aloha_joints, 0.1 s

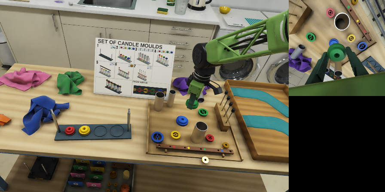R joints 12 34 97 0 50 138, 846 -164 173, 0 0 -100, -50 86 0, 52. Torso joints 570. Base. Camera 445 346 760, 61 -40 -68, -48 -87 8
[0.206, 0.590, 1.687, 0.000, 0.864, 2.408, 0.50, 0.570, 0.000, 0.000, 0.000]

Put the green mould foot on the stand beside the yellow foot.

[0.143, 0.600, 1.654, 0.000, 0.887, 2.384, 0.40, 0.570, 0.000, 0.000, 0.000]
